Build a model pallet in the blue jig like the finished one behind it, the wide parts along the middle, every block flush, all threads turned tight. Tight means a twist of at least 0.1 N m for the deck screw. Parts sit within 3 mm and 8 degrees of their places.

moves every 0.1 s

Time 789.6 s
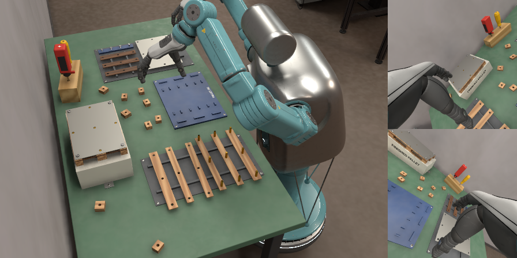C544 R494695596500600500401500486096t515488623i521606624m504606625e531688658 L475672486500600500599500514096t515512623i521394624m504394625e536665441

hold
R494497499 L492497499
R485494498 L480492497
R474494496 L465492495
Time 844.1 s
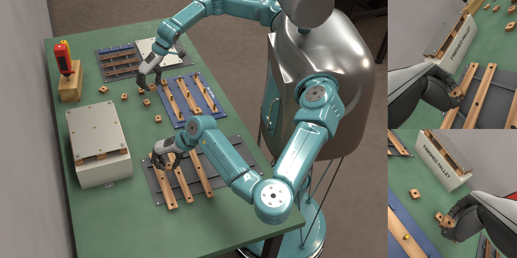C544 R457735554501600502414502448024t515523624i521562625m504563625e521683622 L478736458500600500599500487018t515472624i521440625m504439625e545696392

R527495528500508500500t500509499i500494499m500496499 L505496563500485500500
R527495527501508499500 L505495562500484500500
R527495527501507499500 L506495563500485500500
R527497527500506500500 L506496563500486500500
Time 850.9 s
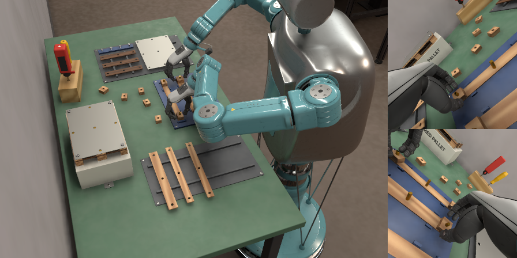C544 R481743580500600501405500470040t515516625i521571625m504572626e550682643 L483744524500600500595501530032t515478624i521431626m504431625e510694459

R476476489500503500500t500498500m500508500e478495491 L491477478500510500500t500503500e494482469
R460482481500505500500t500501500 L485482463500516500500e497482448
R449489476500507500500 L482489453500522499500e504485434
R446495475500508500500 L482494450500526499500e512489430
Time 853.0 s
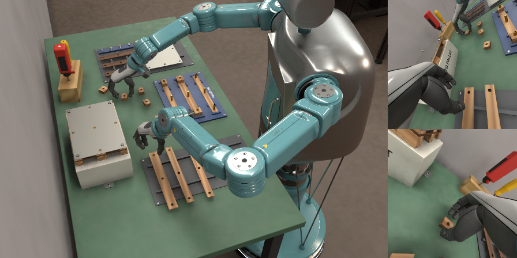C544 R428749555500600500400500496035t515522625i521572625m504571626e510690601 L463735472500600500583500444046t515483625i521423626m504423625e528680401

R500507501t500506500i500495500m500494500 L496492503500506500500
R500502500500500500500t500505500i500495500m500494500 L496492503500506500500
Rt500506500i500495500m500494500 L496492503500505500500
Rt500506499i500495500m500494499 L496493502500504500500
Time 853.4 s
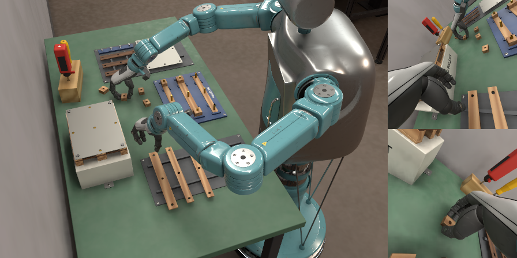C544 R428750555500600500400500496022t516528625i521566625m504564626e510691601 L461732474500600500578500438047t515484625i521423626m504422625e526679402

Rt500506499i500495500m500494499 L497494502500504500500
Rt499502500i500495500m500494500
Rt500502499i500498499m500499499
R500497501t500508497i500496498m500498498 L500500500
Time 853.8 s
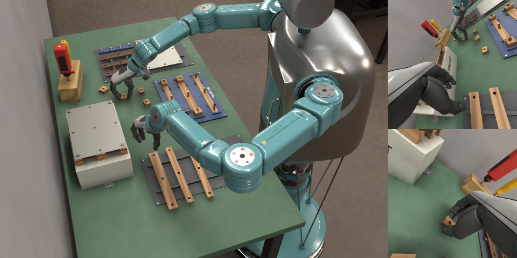C544 R428750555500600500400500496019t515528625i521563625m504562626e510691601 L461731474500600500576500435047t515484625i521423626m504422625e526678403

R502493500t501514496i499494498m500498498
R509486497500497500500t501514496i499493498m500496498
R518482494500492500500e505489517
R531480489500486500500i500492498
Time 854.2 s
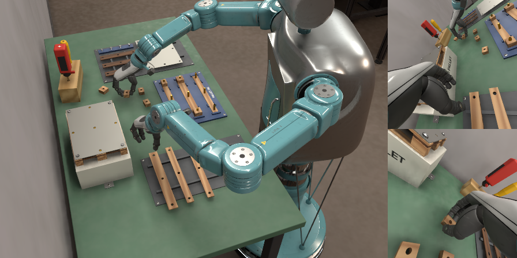C544 R433744553499600500401499488017t516531624i521564625m504562625e511688605 L461731474500600500576500435047t515484625i521423626m504422625e526678403

R541480486500481500500
R547480484500477499500
R549481484500475499500
R547484484500477499500e513490521
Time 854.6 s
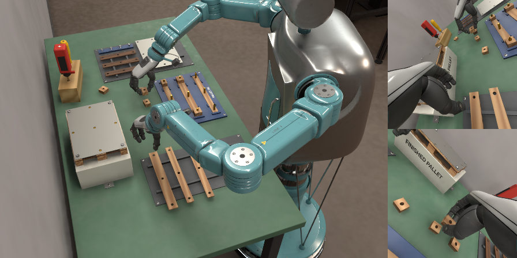C544 R453735547499600500410499457017t516531624i521563625m504562625e517685616 L461731474500600500576500435047t515484625i521423626m504422625e526678403

R542486486500480499500
R535489488500485499500
R528492490500490499500
R516496494
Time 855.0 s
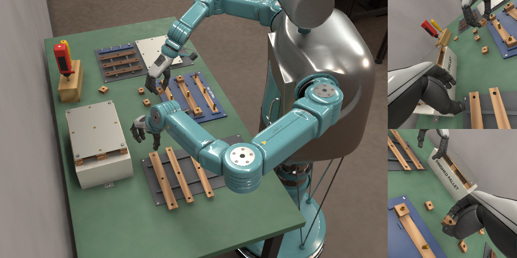C544 R466731542499600501420500440017t516531624i521563625m504562625e520682621 L461731474500600500576500435047t515484625i521423626m504422625e526678403

hold
R500500500
hold
B499500499
B496498490
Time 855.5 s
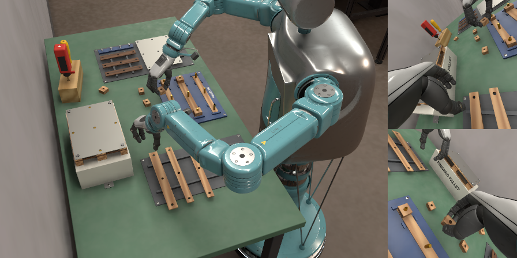C544 R467731542500600501420500441017t516531624i521563625m504562625e520682621 L461731474500600500576500435047t515484625i521423626m504422625e526678403

B490495474
B484492457
B478490444
B475490438
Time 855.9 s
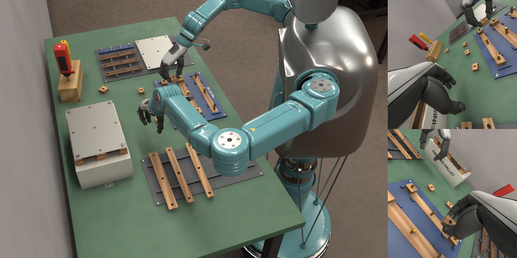C544 R480731564500600501412500453017t516531624i521563625m504562625e540682633 L464731498500600500566500425047t515484625i521423626m504422625e520678416

B476490438
B479491444
B483492457
B490495473
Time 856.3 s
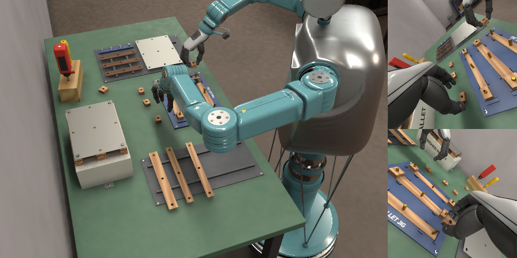C544 R498731586500600500406500467017t516531624i521563625m504562625e570682645 L472730523500600500554500416047t515484625i521423626m504422625e514678434

hold
hold
hold
hold
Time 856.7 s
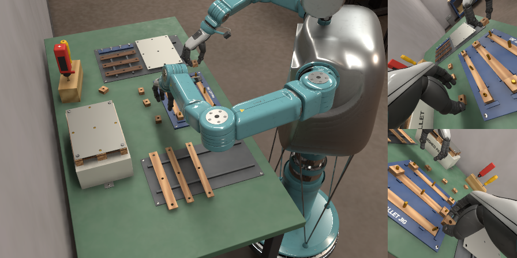C544 R498731586500600501406500467017t516531624i521563625m504562625e573682646 L472731523500600500554500416047t515484625i521423626m504422625e513678436

hold
hold
hold
L493503508500501500500
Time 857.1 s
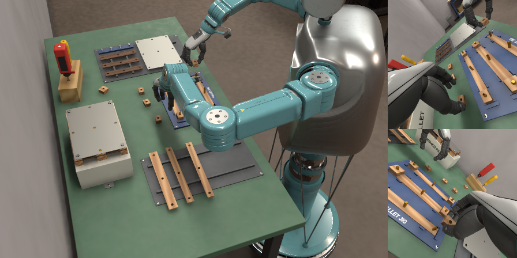C544 R498731586500600501406500467017t516531624i521563625m504562625e573682646 L472731523500600500553500415047t515484625i521423626m504422625e513678436

L485507518500502500500
L477511527500503500500
L473513531500504500500
L472514533500505500500
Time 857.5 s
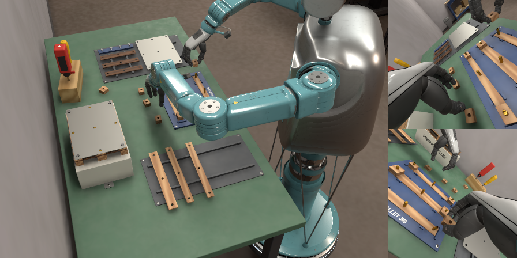C544 R498731586500600501406500467017t516531624i521563625m504562625e573682646 L462735535500600500549500413047t515484625i521423626m504422625e509681449

L472515532500505500500
L475515528501504501500
L480515523501503501500
L487516515
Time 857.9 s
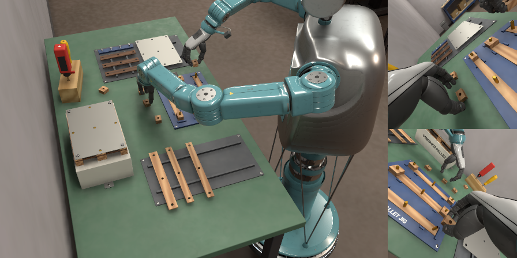C544 R498731586500600501406500467017t516531624i521563625m504562625e573682646 L453742546500600500544500410047t515484625i521423626m504422625e508686468

L493515508
L497509503
hold
hold
hold
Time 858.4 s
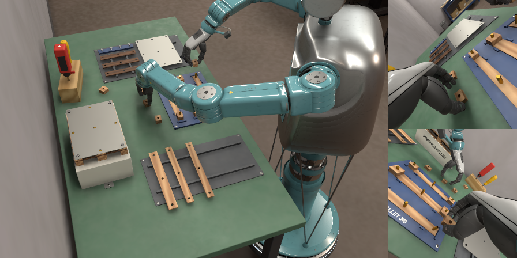C544 R499731586500600501406500467017t516531624i521563625m504562625e573682646 L452745547500600500544500410047t515484625i521423626m504422625e509688473

hold
Rt500512497i499492497m501496499
L499500499
hold
hold
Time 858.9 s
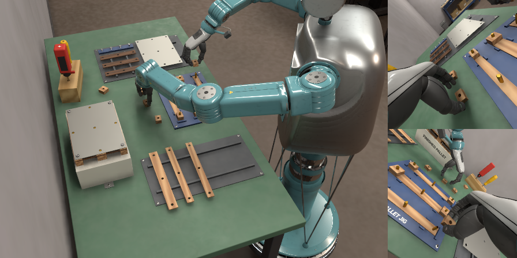C544 R499731586500600501406500467017t515530624i521563625m504562625e573682646 L451745547500600500544500410047t515484625i521423626m504422625e509688472

hold
R501505499 L499508500t501492500i500506500m500505500
R501510499 L499515499
R501513499 L500514500t500492500i500506500m500505500
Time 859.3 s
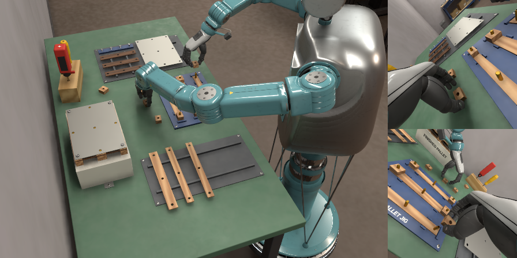C544 R499733586500600501406500467017t515530624i520563625m504562625e573683646 L451748547500600500544500410038t515479625i521427626m504426625e509690473

R501513499 L500506500t500494500i500507500m500505500
R502511498499499500500 L500502500t500494500i500507500m500505500
R501510499 Lt500494500i500507500m500505500
R500508500500500500500 Lt500499499i500502499m500505500
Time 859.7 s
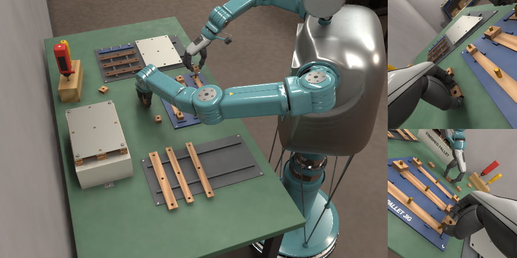C544 R499738586500600500406500466017t515530624i520563625m504562625e574685646 L451750547500600500544501410027t515474625i521433626m504431625e509691474

R500506500 Lm500505500
Lt500492498i500506498m500501499
R500501500 Lt501486497i499508499m500501499
L500497500t501482496i499511498m501502499
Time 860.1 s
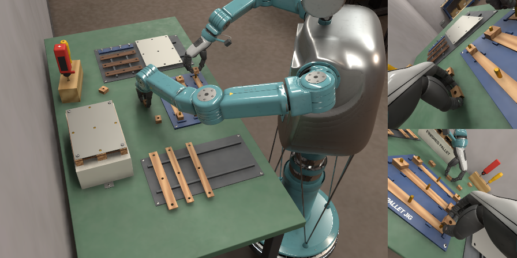C544 R499739586500600500406500467017t515530624i520563625m504562625e574686645 L451750547500600500544500410025t515473625i521434626m504433625e509691474

L502492500m501504498
Rt502512497i500493498m500495498 L509484499i500512497e496488486
L520478497m500505498
L537477494500502500500t502484496
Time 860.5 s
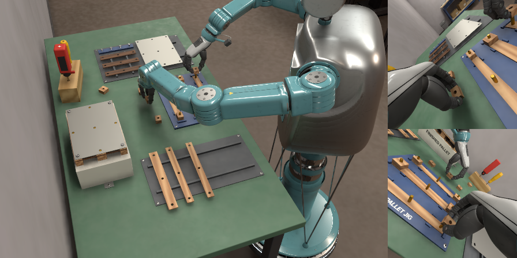C544 R499739586500600500406500467017t515530624i521563625m504562625e574686645 L455744546499600500544501410024t514472625i522434626m504432625e508687468

L551480491500503499500
L559484490500503499500
L562487490500504499500e504488466
L564489490500504499500
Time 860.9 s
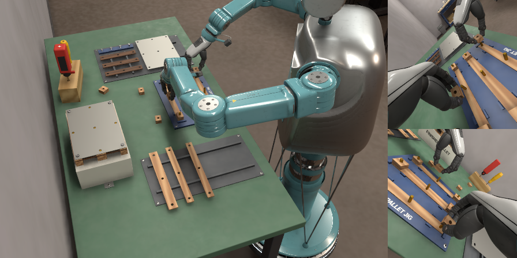C544 R499739586500600500406500467017t516530624i521563625m504562625e574686645 L479737543499600501540501408024t514472625i522434626m504433625e509682451

L564491490499504499500
L563495490499504499500
L559498491500503499500
L551502492500502499500
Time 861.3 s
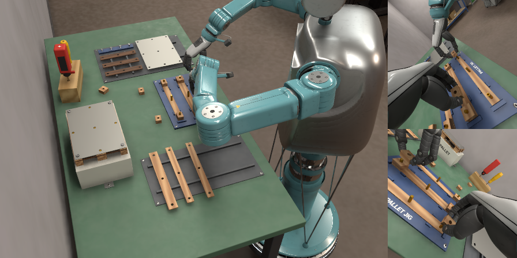C544 R499740586500600500406500467017t516530624i521563625m504562625e574686645 L505734538500600500535501406024t514472625i522434626m504433625e511681442

L541507494500502499500t503484496e502505496
L525513497
L512515499499501500500
L504510500
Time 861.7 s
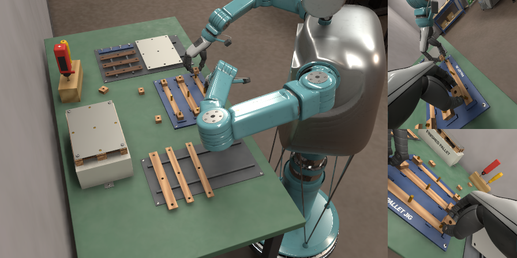C544 R499740586500600500406500467017t516530624i521563625m504562625e574686645 L517738536500600500534500406024t515472625i522434626m504433625e512684442

L501504500
hold
hold
R500501500500495500500 L499500499500497499500
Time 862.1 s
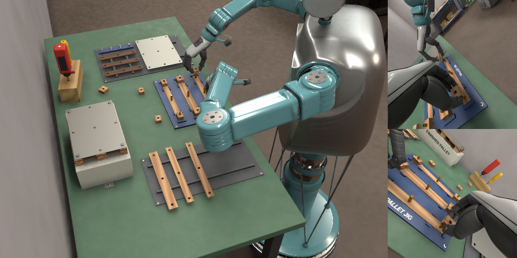C544 R499739586500600500406500467017t516530624i521563625m504562625e574686645 L517740536500600500533500406024t515472625i522434626m504433625e512685442

R500501500500492500500 L498501499500495499500
R500501500500494500500 L498502499
R501502500 L499502500
R501504500 L500503500
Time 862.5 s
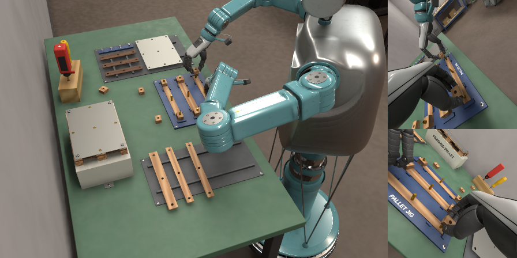C544 R499740586500600500409500459017t516530624i521563625m504562625e574686646 L516740536501600500537500407024t515472625i522434626m504433625e512686442

R500505500 L500504500
L500503500
hold
hold
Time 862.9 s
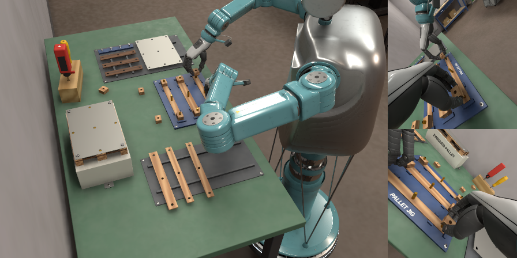C544 R499741586500600500409500459017t516530624i521563625m504562625e574687646 L516741536501600500537500407024t515472625i522434626m504433625e512686442

L500502501t504484496m500504499
L499502501
hold
L499502499
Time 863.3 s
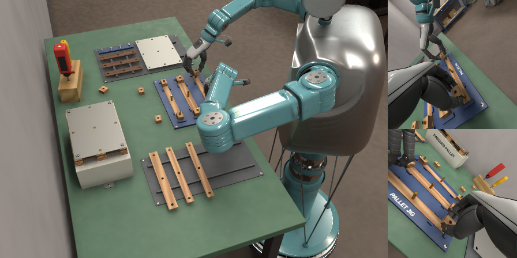C544 R499741586500600500409500459017t515530624i521563625m504562625e574687646 L516741536501600500537500407024t516473625i522434626m504433625e512686442

L500502498
hold
L501502499
L502502499
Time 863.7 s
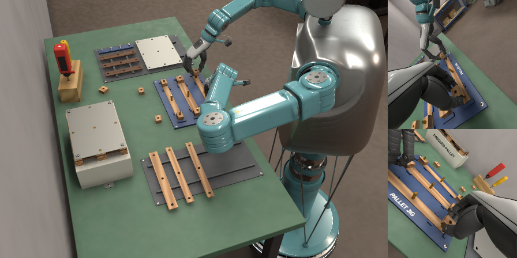C544 R499741586500600500409500459017t516530624i521563625m504562625e574687646 L516741536501600500537500407024t516472625i522434626m504433625e512686441

L502502500
L501502501500500500500
L499501502
hold
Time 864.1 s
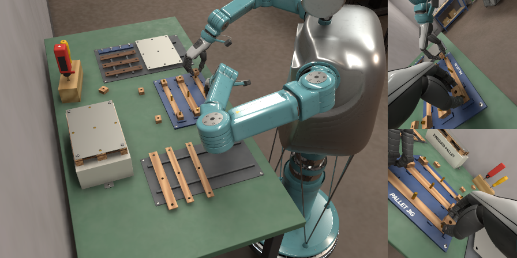C544 R499741586500600500409500459017t515530624i521563625m504562625e574687646 L517741536501600500537500407024t517473625i522434626m504433625e512687442

L499500500t501484496
L499501499
hold
hold
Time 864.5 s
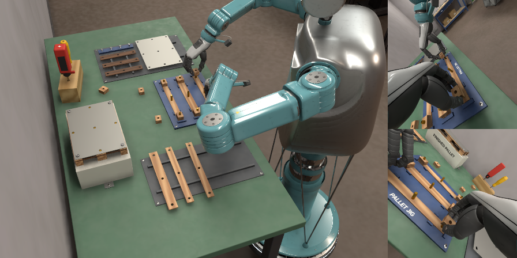C544 R499741586500600500409500459017t516530624i521563625m504562625e574687646 L516741536501600500537500407024t516473625i522434626m504433625e512687442

hold
R500506500 L500505500
R500511500 L501510500
R500513500 L500513500
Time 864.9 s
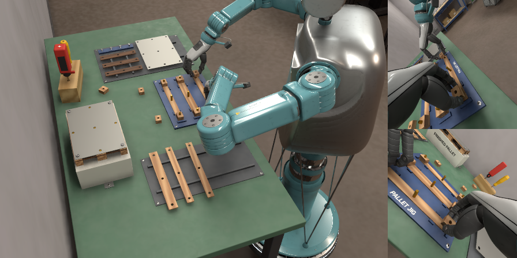C544 R499744586500600500409500459017t516530624i521563625m504562625e574688645 L517744536501600500537500407024t516473625i522434626m504433625e513688442

R500511500 L500511500
R501507500 L500506500
hold
hold
R500501500t501510498i500495499m500497499 L500501500t501488497i499509497m500503499
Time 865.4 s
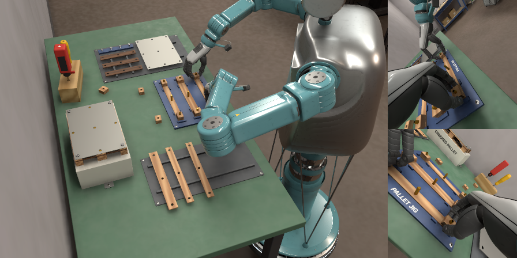C544 R500747586500600500409500459017t516530624i521563625m504562625e574689645 L517746536501600500537500407024t516473625i522434626m504433625e513690442

R500502500t500503500i500498500m500499500 L500502500t500496499i500503499m500501500
Rt500499500i500501500m500501500 L500502500t500501500i500499500m500499500
Rt500499500m500501500 Lt500501500i500499500m500498500
R500500500t500498500i500502500m500502500 L500500500t500501500i500498500m500498500
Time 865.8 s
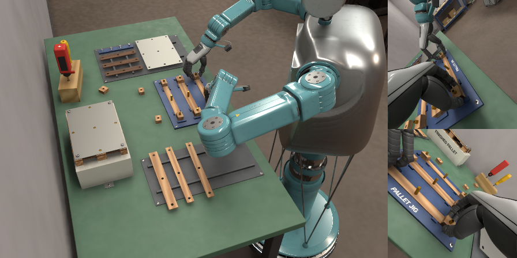C544 R500747586500600500409500459020t515528625i521564625m504563625e574689645 L517747536500600500537500407027t516474625i522433626m504432625e513690442

R499497500t500498500i500502500m500503500 L499498500t500502500i500498500m500497500
R497486502t500494500i500506500m500507500 L498489499500499500500t500506500i500493500m500495500
R494476507t500490500i500511500m500512500 L493481497500498500500t500509500i499490500m500490500
R483477521500502500500t500490500i500511500m500511500e498484502 L481481493500496500500i499493499m500493500e500483492
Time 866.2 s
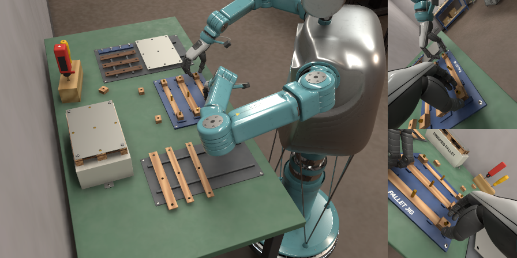C544 R498742587500600500409500459032t515523625i521571625m504571626e574687646 L515743536500600500539500408039t516479625i522426626m504426625e513688441

R471483534500504500500i500507500 L468486488500494500500m500497500e502484487
R464490542500505500500 L458491484500491500500e504488486
R462495545500505500500 L454494482500489500500t499500499
R461498546500505500500 L453495482500488500500
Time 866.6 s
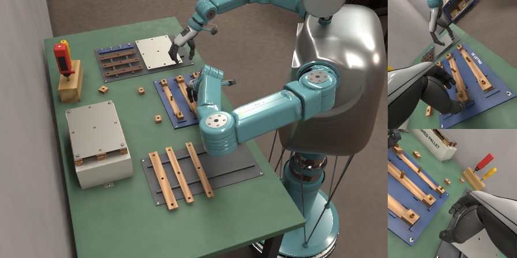C544 R485737603500600500406500465046t515517625i521578625m504577626e571683644 L499738530501600500550500413046t516484625i521423625m504423625e514682436

R462500545500505500500 L455497483500489500500
R465501542500505500500 L459499485500491501500
R469501538501504500500 L464499486500492501500
R474502531501503501500 L470499488500494500500
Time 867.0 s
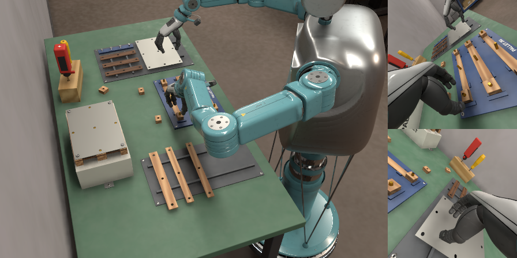C544 R470737621501600499404501471046t515516625i521578625m504578626e563684638 L482737523500600500561500421046t515483624i521423625m504423625e515681433

R479502524501502501500 L476499491500496500500
R488502515 L486500495
hold
hold
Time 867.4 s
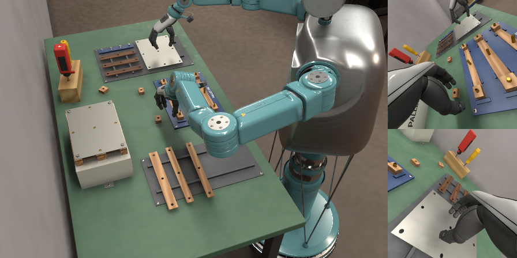C544 R464737628500600500404500473046t515516625i521578625m504578626e558684632 L475737521501600500564500423046t515483624i521423625m504423625e515681433

hold
hold
hold
B501498503
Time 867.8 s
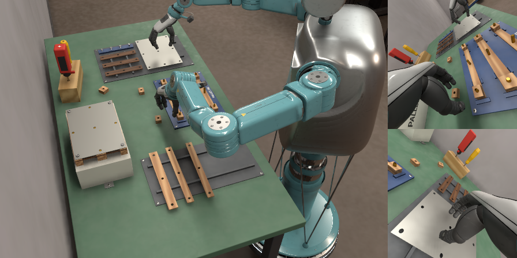C544 R464737628500600500404500473046t515516625i521578625m504578626e558684632 L475737520500600500564500423046t515483624i521423625m504423625e515681433

B502493511
B504485522
B506477534
B508470545
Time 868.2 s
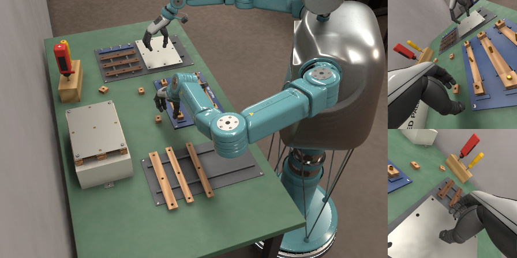C544 R456737623500600500406500465046t515516625i521578625m504578626e551684635 L475737517500600500570500429046t515483624i521423625m504423625e520681433

B510464554
B512459562
B514454568
B515451573
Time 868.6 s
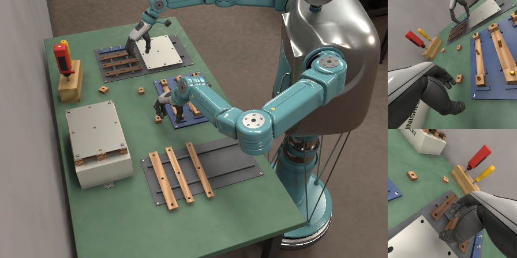C544 R438737610500600500415500448046t515516625i521578625m504578626e530684639 L477737510500600500583500444046t515483624i521423625m504423625e537681436

B516450576
B516450577
B516450576
B515451574
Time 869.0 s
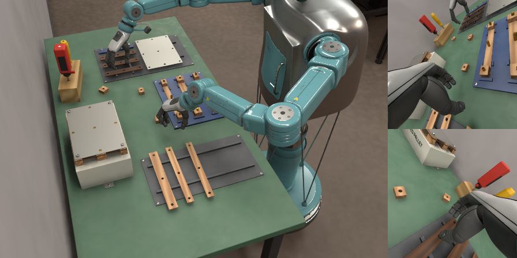C544 R420737589500600500429500429046t515516625i521578625m504578626e502684639 L481737501500600500593500464046t515483624i521423625m504423625e556681443

B514454569
B512459563
B511464555
B509470546
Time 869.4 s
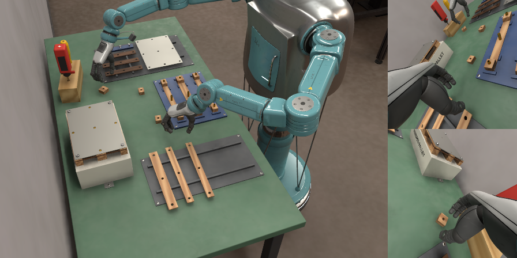C544 R409737570500600500443500418046t515516625i521578625m504578626e480684634 L486737495500600500598500482046t515483624i521423625m504423625e571681453

B507476536
B504483525
B502491513
hold
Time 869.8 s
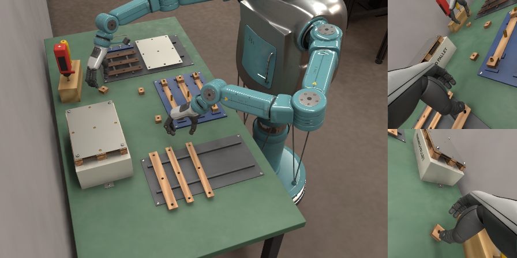C544 R406737563500600500449500414046t515516625i521578625m504578626e471684631 L488737493500600500599500489046t515483624i521423625m504423625e577681458

hold
hold
hold
hold
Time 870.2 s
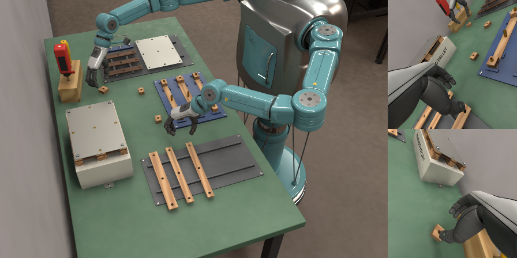C544 R406737563500600500449500414046t515516625i521578625m504578626e471684631 L488737493500600500599500489046t515483624i521423625m504423625e577681457

R500504502 L492501510500498500500t500499500
R500508504 L483502522500496500500t500495500i500503500m500502500
R499511505 L474503533500492500500t500498500i500502500
R499511505500501500500 L469503538500489500500t500497500i500502500
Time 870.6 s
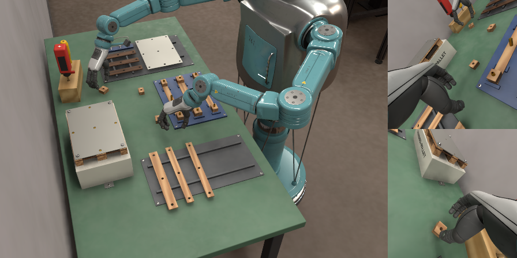C544 R406741565500600500449500414046t515516625i521578625m504578626e471686632 L480738503500600501600500497041t515481624i521425625m504425625e568683462

R499511504 L467504541499487500500t501493499i500505499m500503499
R499510504 L468505542499487500500t500499500i500501500m500501500e456505534
R499508502 L471507537500489501500t500502500e462504534
R500506501 L476509530500492501500
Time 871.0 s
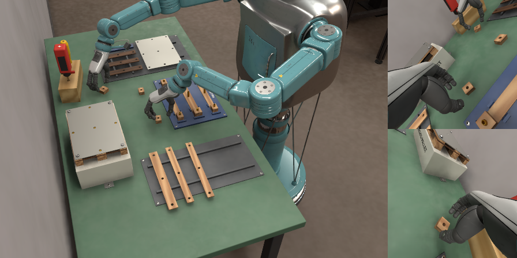C544 R405744566500600500448500415046t515516625i521578625m504578626e471688633 L467741520500600500599500514038t515479624i521426625m504426625e550686475

R501503500 L485513519500495501500
R501502500 L492514511
L497510505500499500500
hold
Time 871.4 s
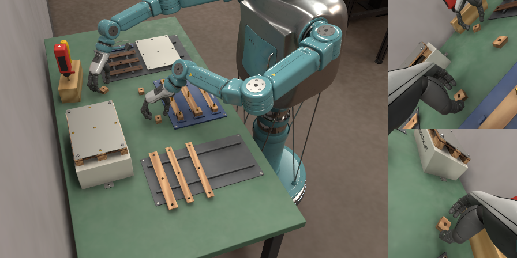C544 R406745566500600500448500415046t515516625i521578625m504578626e471688633 L464745524500600500598500518040t515480624i521426625m504426625e545689482

L500500500
hold
R500501500t500505500i500497500m500497500 L500501499t500498500i500502500m500503500
R500508500500501500500t500507500i500495500m500495500 L500508498500501500500t500496500i500504500m500505500
R501514500i500495500m500495500 L500514498i500504500m500505500
